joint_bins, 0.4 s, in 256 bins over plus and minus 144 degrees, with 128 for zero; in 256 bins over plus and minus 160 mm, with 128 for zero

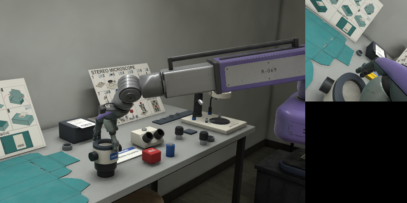R joints -36 80 128 -34 -61 66, 644 336 116, 0 0 -100, 95 -31 0, 93, tips 15 -9 122, 24 103 119, 7 104 123, -9 32 78, -18 33 70. Torso joints 700. Base. Camera -48 1162 530, 51 -82 -24, -85 -53 3

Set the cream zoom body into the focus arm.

128 127 130 128 129 128 240 128 131 128 128 123 129 128 125 128 128 128 128 128 128 128 128 128 128 128
